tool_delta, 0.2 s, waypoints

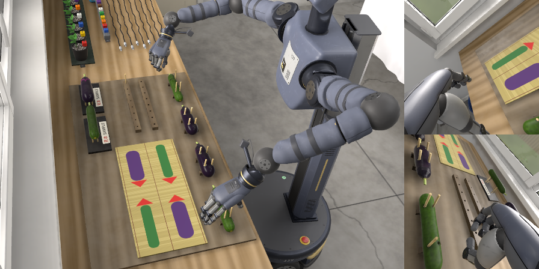R -108 1186 1654, -5 99 -11, -40 -12 -91, 5, tips 18 33 106, 18 62 108, 6 44 74, -10 40 65, -21 39 59. L 126 1069 806, 0 100 0, 94 0 34, 96, tips 15 12 123, 21 -106 124, 4 -106 125, -13 -107 122, -28 -104 102. Base. Camera 2042, 4 69 72, 100 -6 0

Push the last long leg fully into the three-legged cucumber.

R460521504501499519499t500501499i500500500m500500500r500500500l500500500 L500500500 B500500500
